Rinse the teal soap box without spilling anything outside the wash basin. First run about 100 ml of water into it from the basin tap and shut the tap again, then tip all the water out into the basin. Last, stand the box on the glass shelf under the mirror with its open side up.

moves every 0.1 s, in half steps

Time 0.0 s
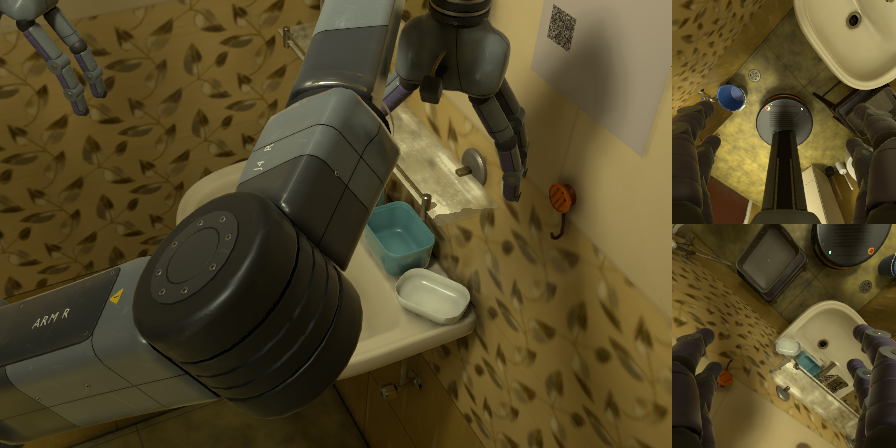C542 R538636429500600500406500534151t522413676i522587676m478587676r478413676e495588331 L406649483500600500594500466151t522588676i522412676m478412676r478588676e302600471

hold
R500494500 L500494500
R500482500e500484500 L500482500e500484500
R500468500e500466500 L500468500e500466500
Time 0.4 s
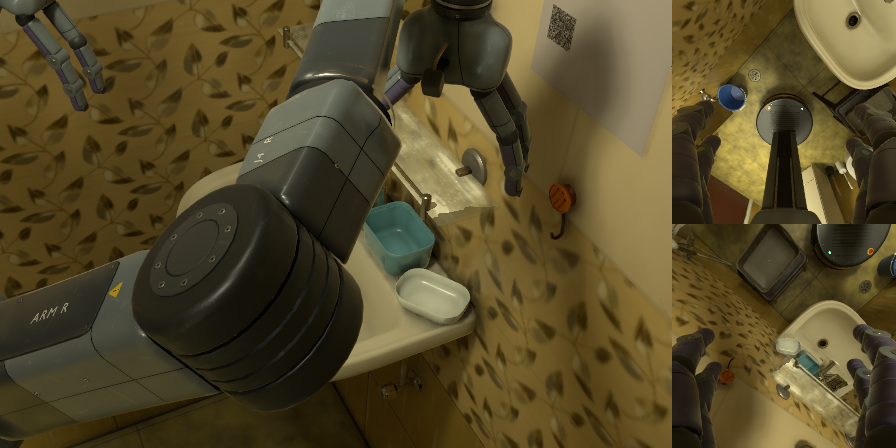C542 R538633429500600500406500534151t522413676i522587676m478587676r478413676e495586331 L407646484500600500594500466151t522588676i522412676m478412676r478588676e303599471

R498456499e500458500 L498456499e500456500
R498448499e499456502 L498448499e501456498
R498452499e499458502 L498452499e500458500
R500458500e500460500 L500458500e500460500
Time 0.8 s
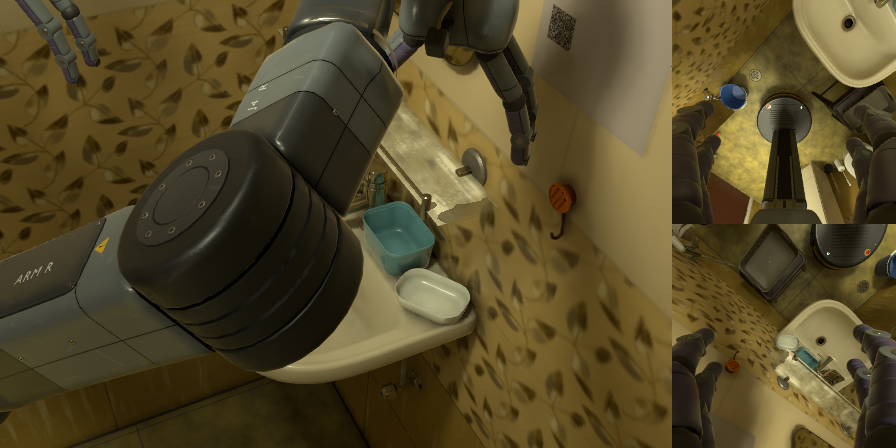C542 R537622429500600500406500534151t522413676i522587676m478587676r478413676e494577331 L406635483500600500594500466151t522588676i522412676m478412676r478588676e303589471

R500464500e500462500 L500462500e500460500
R500464500e500462500 L500462500e500462500
R500462500e500462500 L500462500e500462500
R498462499e500462500 L500462500e500462500
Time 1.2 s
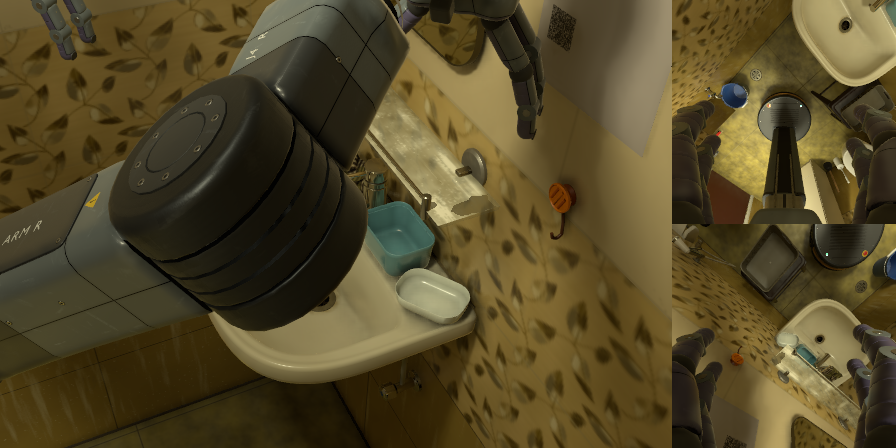C542 R538614429500600500406500534151t522413676i522587676m478587676r478413676e495568331 L407626483500600500594500466151t522588676i522412676m478412676r478588676e303580471

R497470500e501464498 L498470499e499464502
R499484502e503474497 L498486499e497476503
R500496500
hold
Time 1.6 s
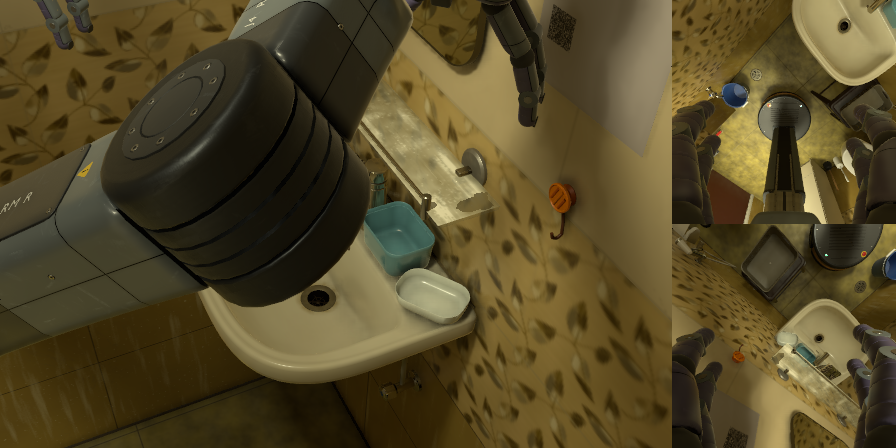C542 R537611429500600500406500534151t522413676i522587676m478587676r478413676e495562331 L406624483500600500594500466151t522588676i522412676m478412676r478588676e302575471

hold
hold
hold
Re507512501
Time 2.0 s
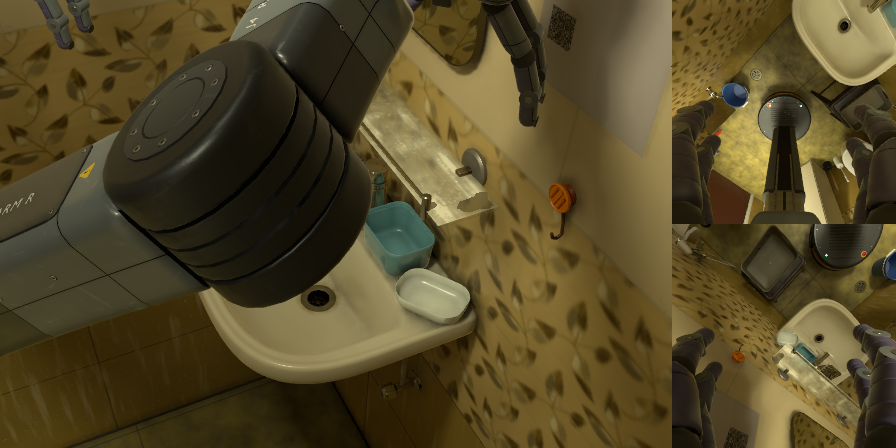C542 R537611429500600500406500534151t522413676i522587676m478587676r478413676e495563331 L406624483500600500594500466151t522588676i522412676m478412676r478588676e302575471

Re518528500 L499498502
Re524538499
Re526538500
Re524538502 L501500498
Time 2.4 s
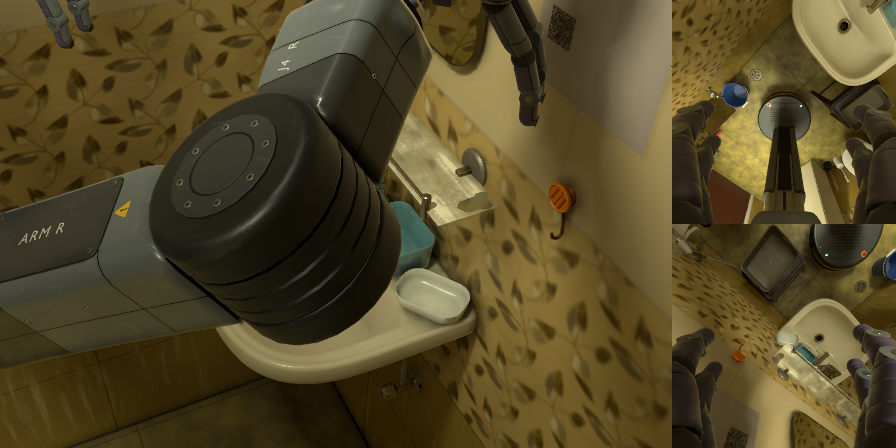C542 R538611429500600500406500534151t522413676i522587676m478587676r478413676e500570331 L407624484500600500594500466151t522588676i522412676m478412676r478588676e302575471

Re522538505
R496508499t500507500i500494500m500494500r500506500
R488526498500496497500t500512500i500488500m500488500r500512500
R478548498501492496500t500511500i500489500m500489500r500511500
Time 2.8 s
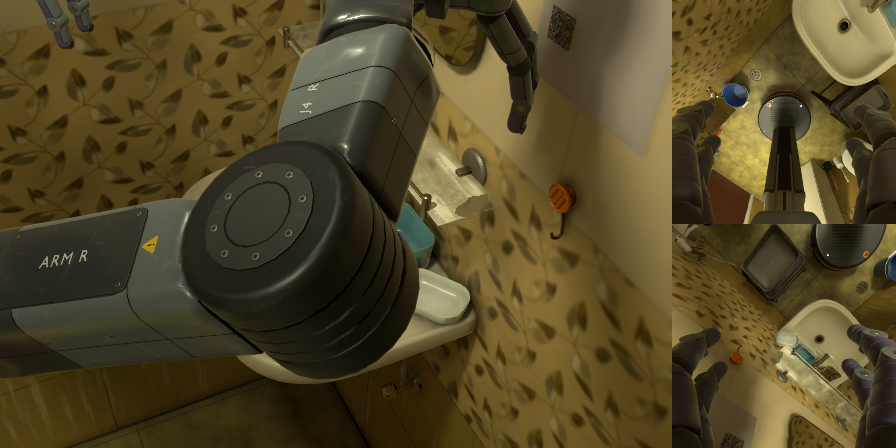C542 R536615429501600500405501532137t522422676i522578676m478578676r478422676e503577330 L406624483500600500594500466151t522588676i522412676m478412676r478588676e303575471

R471566494502490494500t500508500i500489500m500489500r500511500e516558471
R469576493503488493500t500506500i500489500m500489500r500511500e516566471
R468576495501486493500t500505500i500489500m500489500r500511500e510556475
R467572496501488493500t500506500i500489500m500489500r500511500e497524472
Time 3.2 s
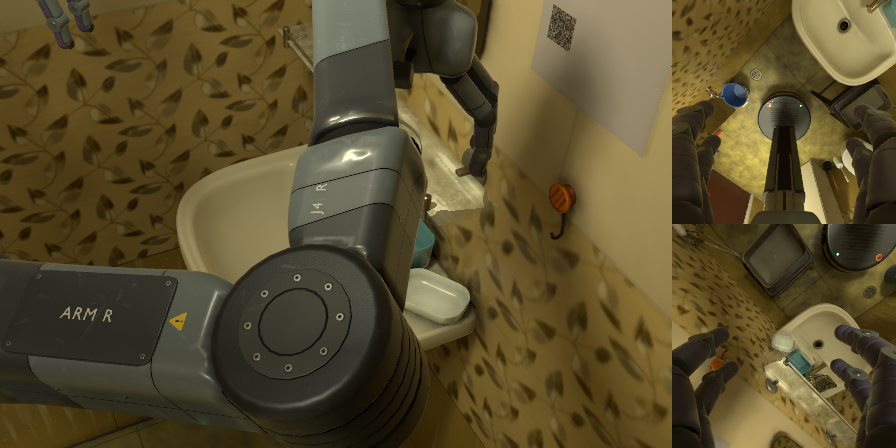C542 R529632428506600502403506523116t522430676i522565676m478565676r478435676e506590323 L407624483500600500594500466151t522588676i522412676m478412676r478588676e303575471

R464574497501488493500t500507500i500489500m500489500r500511500e485492467
R460584496502486491500t500508500i500489500m500489500r500511500e478474467
R458592494502486491500t500508500i500489500m500489500r500511500e479472472
R460594496503484493500t500509500i500489500m500489500r500511500
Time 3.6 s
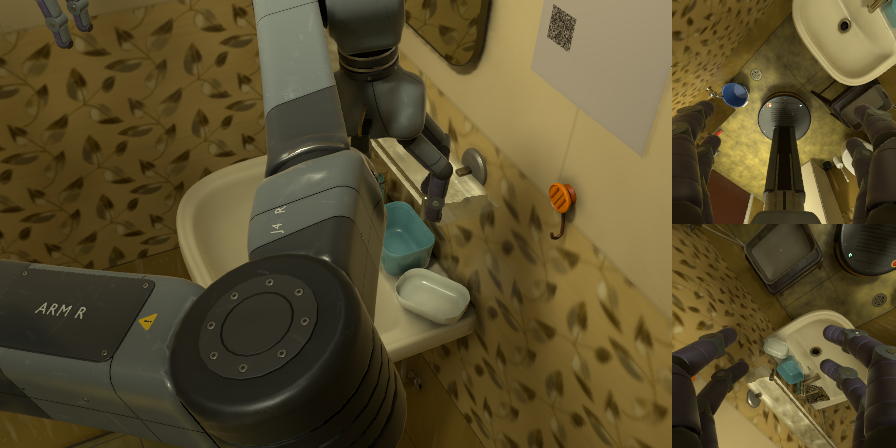C542 R521651428513599504402512512093t522440676i522552676m478552676r478448676e502587317 L406624483500600500594500466151t522588676i522412676m478412676r478588676e302575471

R463596504504484493500t500509500i500489500m500489500r500511500
R465596518503484490500t500509500i500488500m500488500r500512500
R468592533503484490500t500509500i500488500m500488500r500512500
R472588547502484488500t500511500i500488500m500488500r500512500
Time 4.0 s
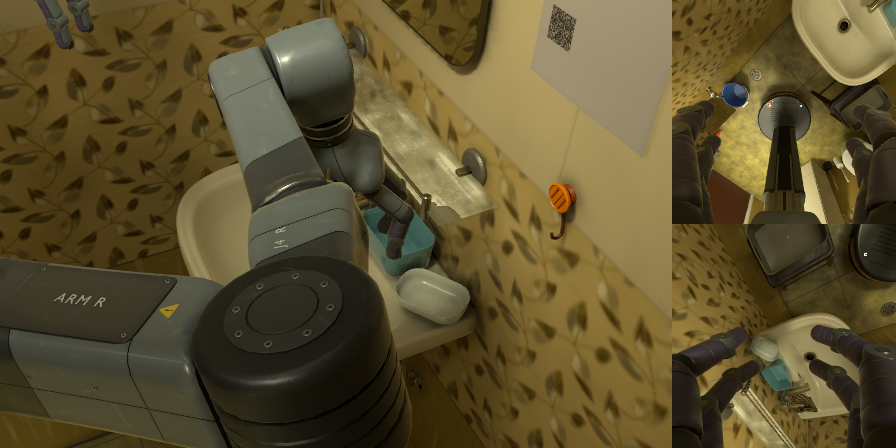C542 R514672433519598508402519500067t522452676i522538676m478538676r478462676e504588319 L407624483500600500594500466151t522588676i522412676m478412676r478588676e303575471

R479576555500484490500t500512500i500488500m500488500r500512500
R484560554502486491500t500512500i500494500m500494500r500506500
R492550551503490493500t500513500i500495500m500495500r500505500
R494546552502490491500t500503499i500495499m500495499r500505499
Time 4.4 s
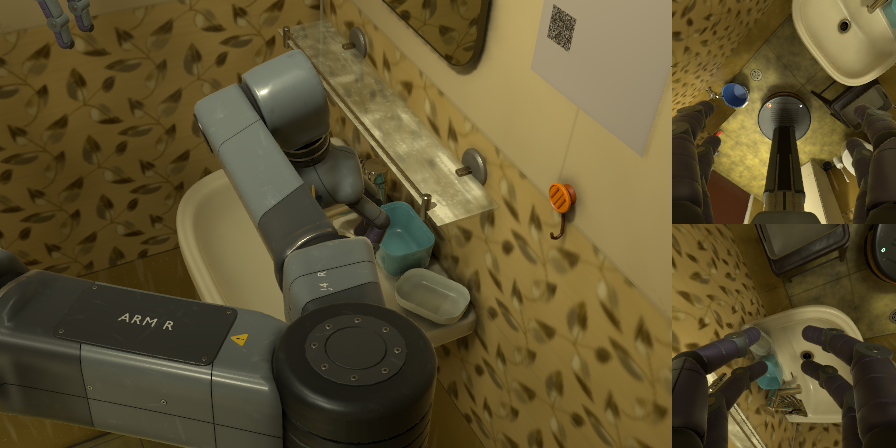C542 R511685444524596510404525491042t522467676i522529676m478529676r478471676e511610329 L407624483500600500594500466151t522588676i522412676m478412676r478588676e302575471

R493546556502490491500t500512497i500480494m500480494r500520494e505622551
R492550563502490491500t500503499i500496499m500496499r500504499e497600557
R492552573500488490500t500513497i500487496m500487496r500513496e490598566
R491562578499486489500t500499502i500510503m500510503r500490503
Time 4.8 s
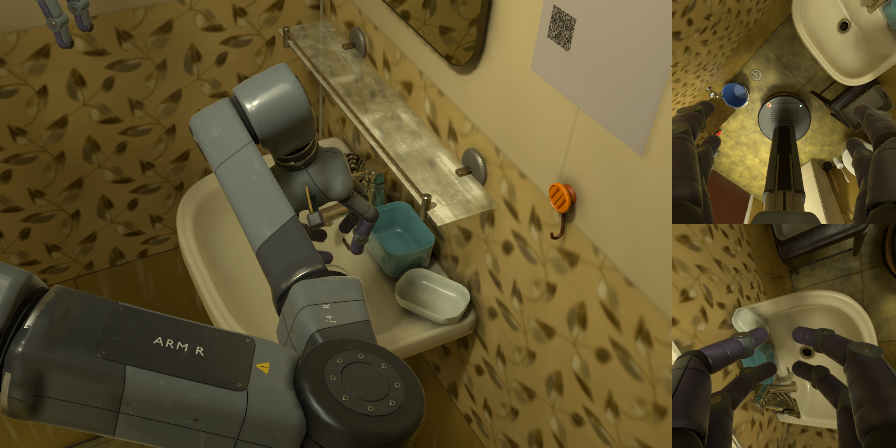C542 R509697459529595513407531482021t522477674i522517673m478517673r478483673e511636342 L406624483500600500594500466151t522588676i522412676m478412676r478588676e303575471

R496564581500486487500
R500564582502486488500t500495502
R508562582502488488500e469566567
R515560579503490487500e467556566
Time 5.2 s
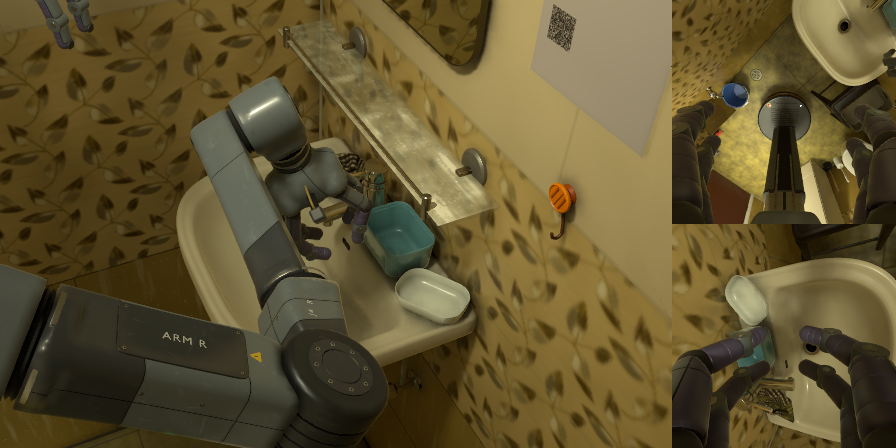C542 R510711478535592515412538472035t522472676i522527676m478527676r478473676e505653359 L406624483500600500594500466151t522588676i522412676m478412676r478588676e303575471

R522560580503492487500
R532556581502494488500
R535552575502494488500
R534548566502494488500
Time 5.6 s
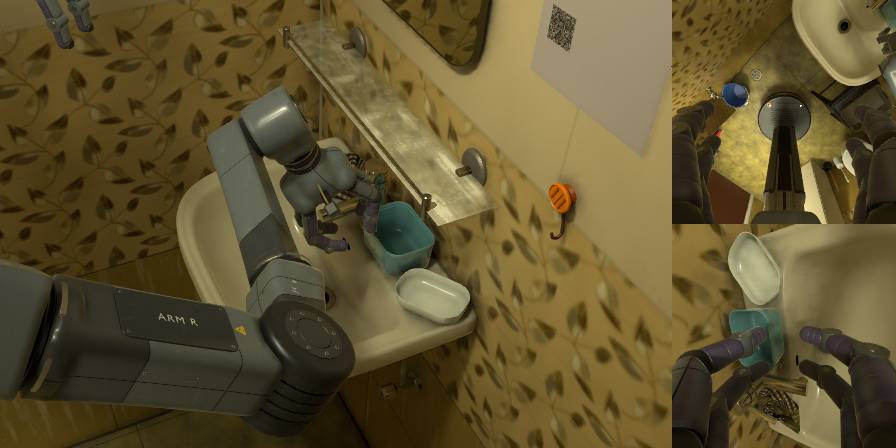C542 R517723495542589517417545468036t522472676i522527676m478527676r478473676e497661375 L406624483500600500594500466151t522588676i522412676m478412676r478588676e303575471

R528538551502496491500
R522526536502498494500
R515514517
hold
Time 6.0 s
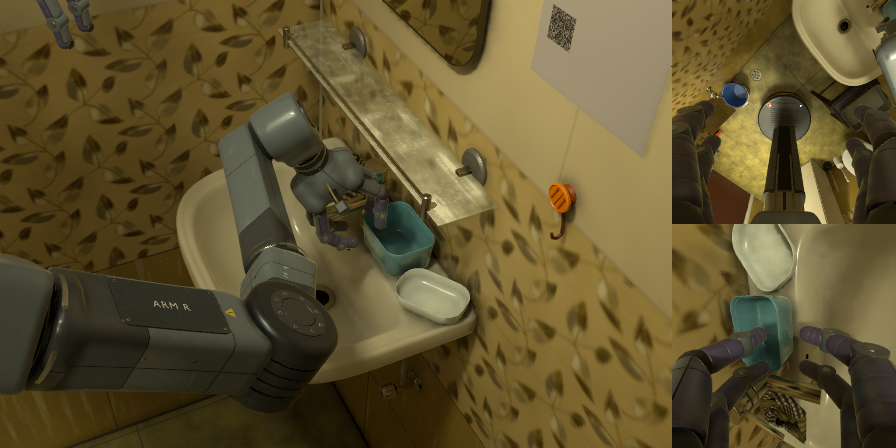C542 R520728502545588518419548466036t522472676i522527676m478527676r478473676e493662383 L406624483500600500594500466151t522588676i522412676m478412676r478588676e303575471

hold
hold
hold
R502500501
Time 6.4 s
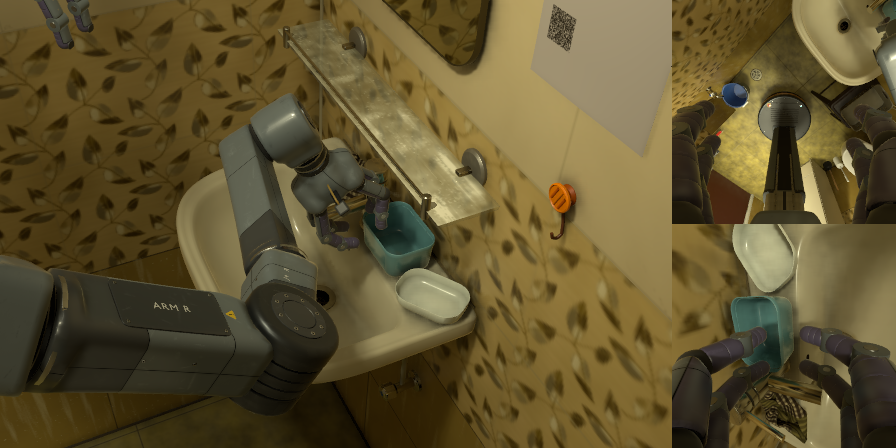C542 R521728502545587518419548467036t522472676i522527676m478527676r478473676e493662382 L407624483500600500594500466151t522588676i522412676m478412676r478588676e303575471

R506504505500498500500t500505500i500495500m500495500r500505500
R520516511499492502500
R528530513498490506500t500505500i500495500m500495500r500505500
R522538510498494509500t500505500i500495500m500495500r500505500
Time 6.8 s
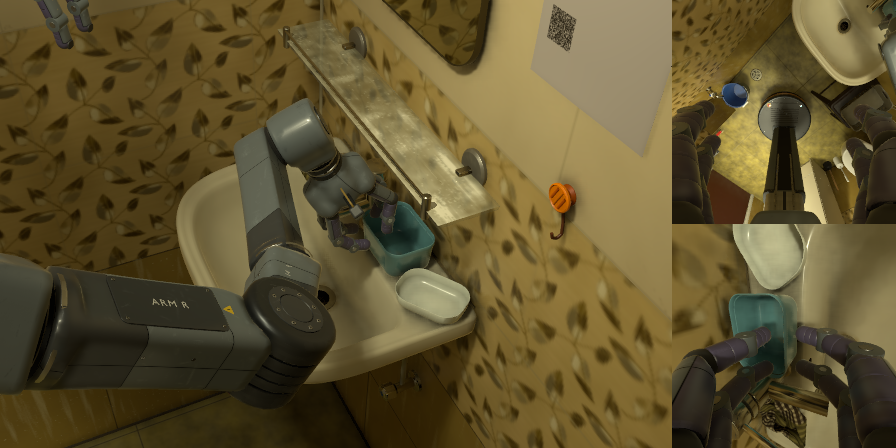C542 R525733504541589519419546462025t522478676i522522676m478522676r478478676e493662384 L406624483500600500594500466151t522588676i522412676m478412676r478588676e303575471

R515540507497496507500t500505500i500495500m500495500r500505500
R510538503497498507500t500505500i500495500m500495500r500505500
R503528503t500505500i500495500m500495500r500505500
R500514500500500503500t500505500i500495500m500495500r500505500
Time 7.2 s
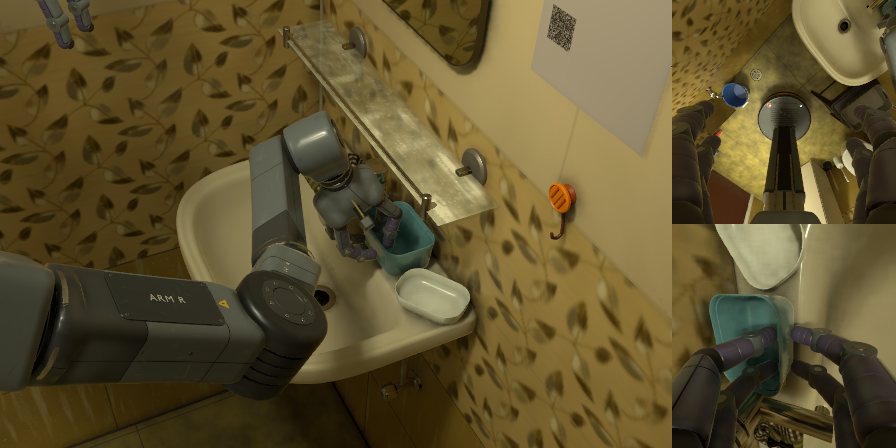C542 R526740505537591518418541460013t522484676i522516676m478516676r478484676e490663387 L406624483500600500594500466151t522588676i522412676m478412676r478588676e303575471

Rt500505500i500495500m500495500r500505500
R501498498500500500500t500505500i500494500m500494500r500506500
Rt500505500i500494500m500494500r500506500
Rt500505500i500494500m500494500r500506500
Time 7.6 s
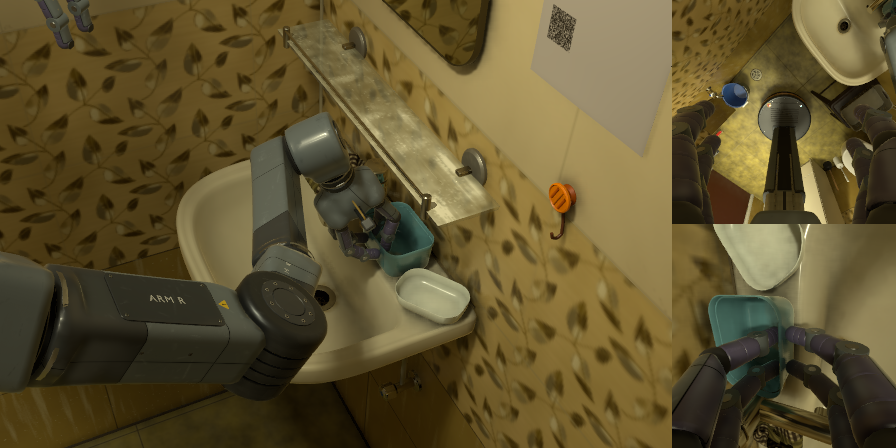C542 R527740505537591518418541460002t522490676i522511677m478510677r478489677e490663387 L407624483500600500594500466151t522588676i522412676m478412676r478588676e303575471

Rt500503499i500495498m500495498r500505498
Rt500515492i500478488m500478488r500522488
Rt500526484i500463476m500463476r500537476
Rt500530481i500457470m500457470r500542471
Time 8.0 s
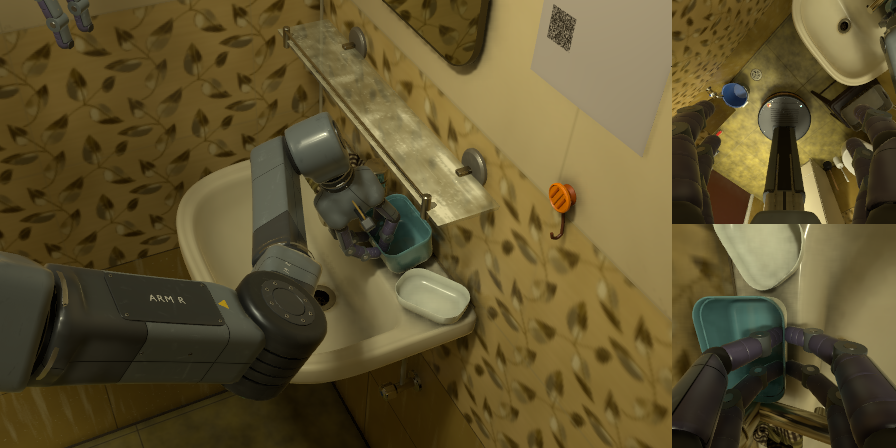C542 R527740505537591518418541460000t522493675i522508675m478508675r478493675e490663387 L406624483500600500594500466151t522588676i522412676m478412676r478588676e303575471

Rm500458471
Rt500528483
hold
Rr500540473
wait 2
R483492486
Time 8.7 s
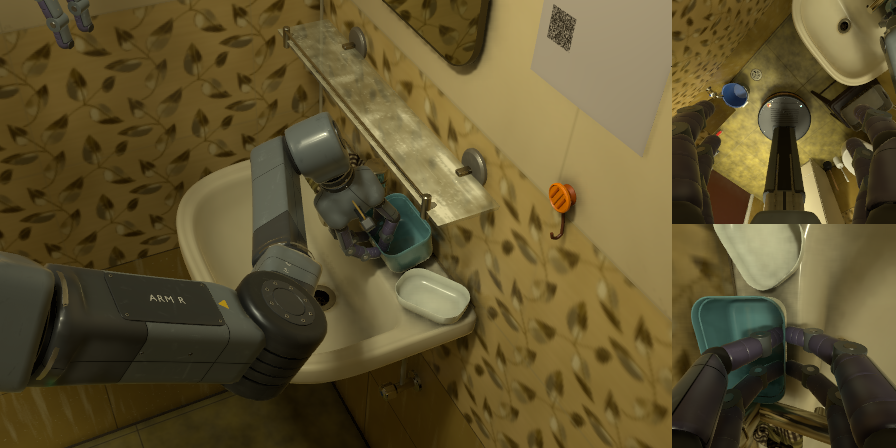C542 R526740505537591518418541460000t522493674i522508675m478508675r478493674e490663387 L407624483500600500594500466151t522588676i522412676m478412676r478588676e303575471

R463488470
R444492457496500505500
R430496456493500512500
R418508459492500516500
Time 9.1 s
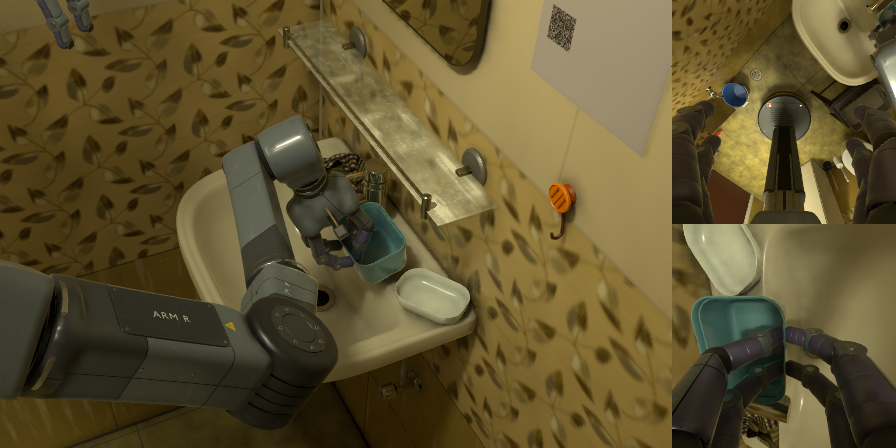C542 R512739496531594515416535459000t522493674i522508675m478508675r478493674e493664379 L406624483500600500594500466151t522588676i522412676m478412676r478588676e303575471

R412524469489500520500
R418544493489500520500
R428564519490500518500
R441576537491500514500
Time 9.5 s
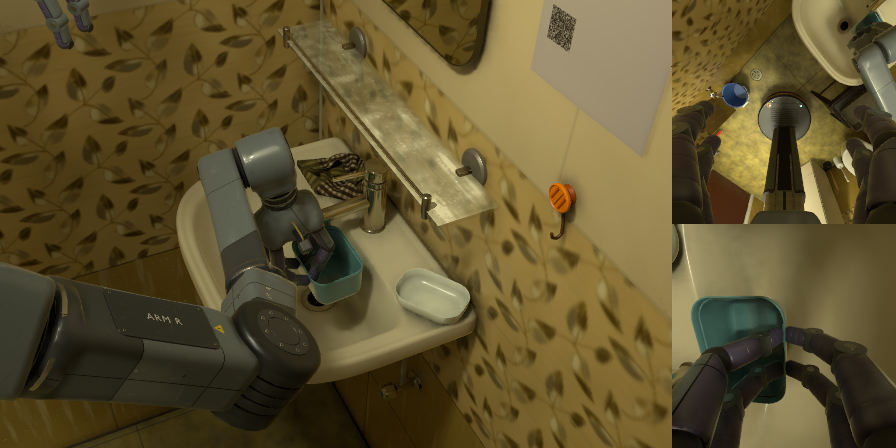C542 R495750496518598509412520457000t522493674i522508675m478508675r478493674e489669382 L406624483500600500594500466151t522588676i522412676m478412676r478588676e303575471

R455580549494500511500
R470584553497500510500
R482584550499500507500e437500580
R496574543499500504500e439490574
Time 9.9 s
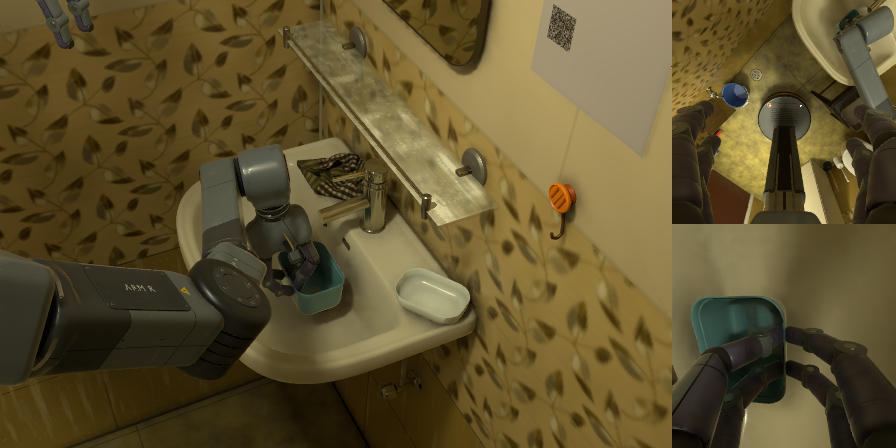C542 R489769507511599505411512456000t522493674i522508675m478508675r478493674e474671399 L406624483500600500594500466151t522588676i522412676m478412676r478588676e303575471

R506558533e440490567
R511544522
R513532513
R512518504
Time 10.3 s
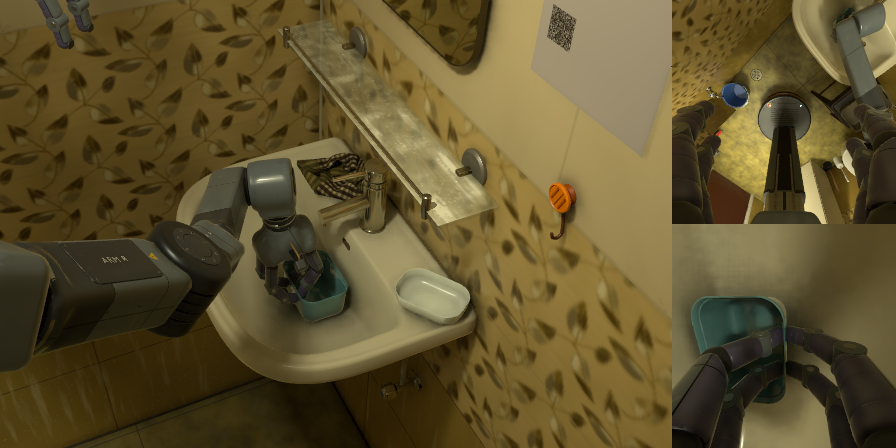C542 R491778512511599505411512456000t522493674i522508675m478508675r478493674e462668412 L406624483500600500594500466151t522588676i522412676m478412676r478588676e303575471

hold
hold
hold
Rt500524486i500463476m500463476r500535478
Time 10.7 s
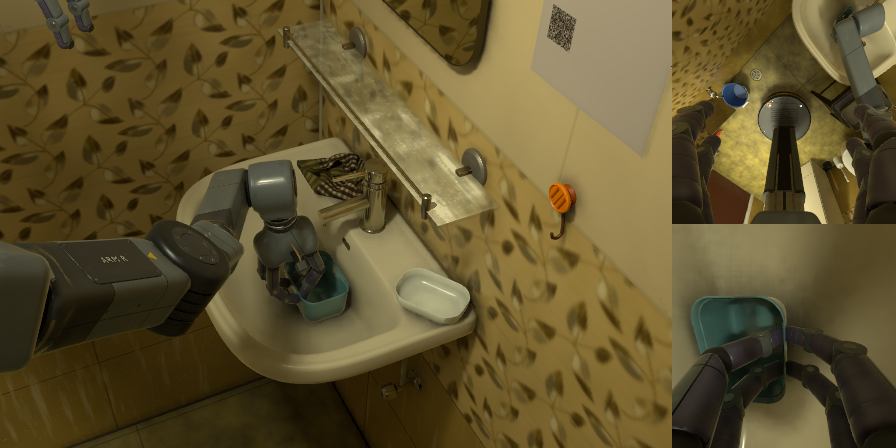C542 R491779512511599505411512456000t522493674i522508675m478508675r478493674e462668412 L407624483500600500594500466151t522588676i522412676m478412676r478588676e303575471

Rt500510495i500483492m500483492r500516493
Rt500499500i500500501m500501500r500500501
R500500500t500498500i500502500m500502500r500498500
Rt500498500i500503500m500502500r500497500
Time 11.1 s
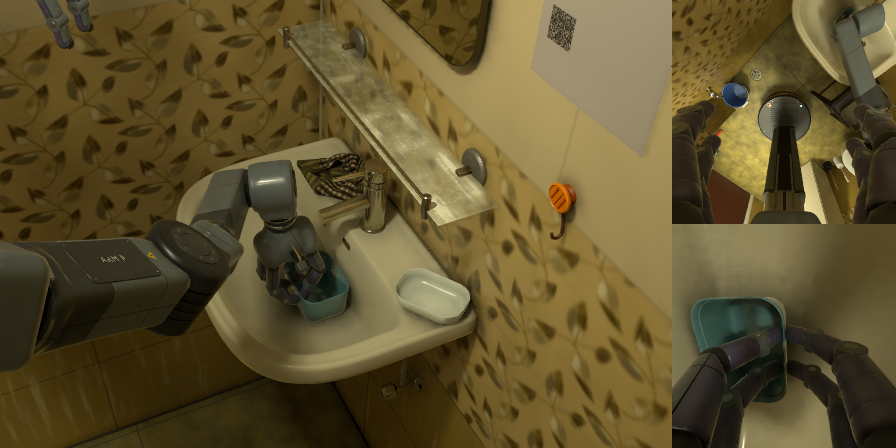C542 R491779512511599505411512456001t522490675i522510676m478511676r478491675e462668412 L406624483500600500594500466151t522588676i522412676m478412676r478588676e302575471

Rt500497499i500504499m500502499r500497499
Rt500492500i500508500m500507500r500492500
Rm500507500
Rt500495501r500494501
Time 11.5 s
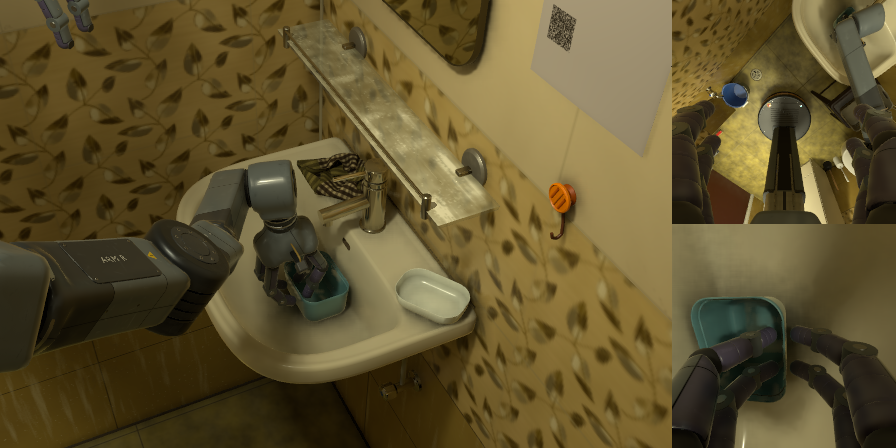C542 R491779512511599505411512456015t522483675i522517676m478517675r478484675e462668412 L406624483500600500594500466151t522588676i522412676m478412676r478588676e303575471

hold
R498498499
R497482497
R494458498
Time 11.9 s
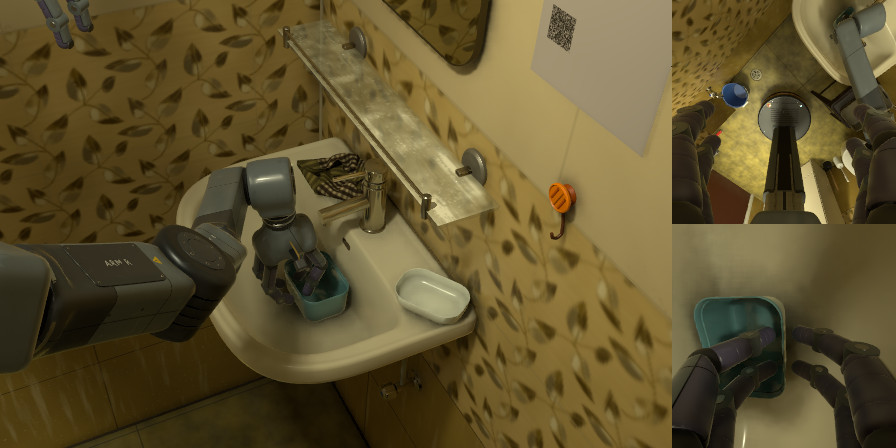C542 R491776511511599505411513456017t522482676i522519676m478518676r478482676e464669410 L406624484500600500594500466151t522588676i522412676m478412676r478588676e303575471

R491438495500494497500
R485428493498486493500
R482436490496476489500
R479448491496470486500
